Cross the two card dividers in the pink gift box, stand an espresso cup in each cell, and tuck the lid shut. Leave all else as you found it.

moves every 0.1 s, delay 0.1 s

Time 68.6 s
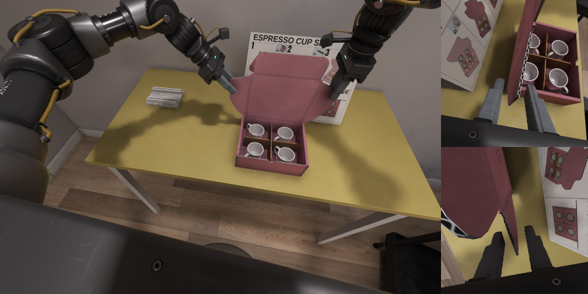C555 R585593363497600501518500598028e599511301 L513597376569571487483500402029e417547342

hold
hold
R500500500500500500492 L500500500500500500492
hold
R500499499500500500494 L500500500500500500495
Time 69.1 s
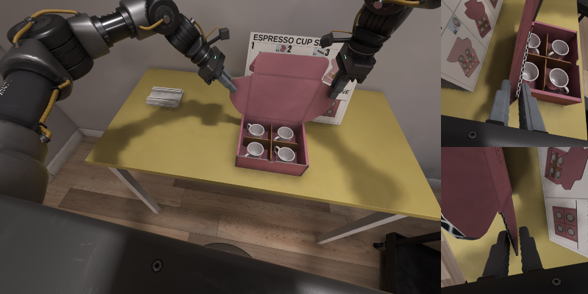C555 R585593363497600501518500598015e598511301 L513597376569571488483501402013e417548342

hold
R500500500500500500497 L500499500500500500497
R500500500
R500500500500500500497
hold
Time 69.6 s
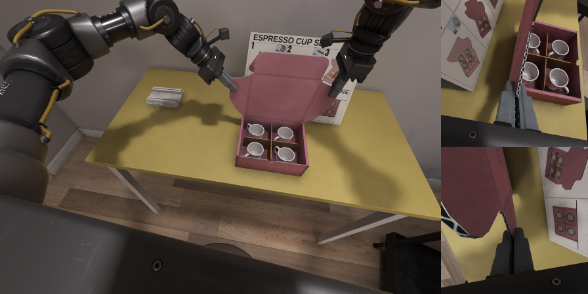C555 R585593363496600501517500598002e598511301 L513597376569571488483500402002e417548342

hold
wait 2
R499500497500507499500 L499500497500493500500e489502497
R499500494500515499500 L499500494500486500500
R498500492500520500500 L499500492500481500500
R497500492500521500500 L500500491500481500500
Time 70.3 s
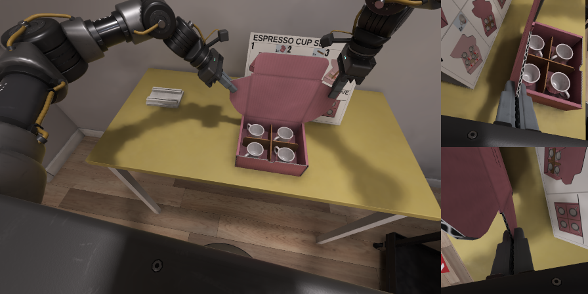C555 R585594362497600501529500596002e600511301 L512598375570571497494501400002e413549341

R497500492500521500500 L500500492499481499500
R496500492500521500500 L501500492499481499500
R496500493500521500500 L502500492500481499500
R495500493499521500500 L502499492500481499500
R495500494499521500500 L503500493499480500500
